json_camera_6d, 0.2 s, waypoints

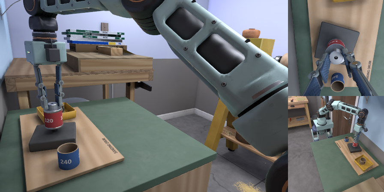R -295 15 591, -4 96 28, 64 -19 74, 31. Base. Camera 347, 5 -96 -28
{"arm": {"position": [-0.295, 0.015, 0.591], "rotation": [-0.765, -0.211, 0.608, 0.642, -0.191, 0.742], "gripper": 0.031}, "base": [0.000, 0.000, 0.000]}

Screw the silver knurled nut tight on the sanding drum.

{"arm": {"position": [-0.295, 0.016, 0.592], "rotation": [-0.731, -0.221, 0.646, 0.681, -0.180, 0.710], "gripper": 0.027}, "base": [0.000, 0.000, 0.000]}
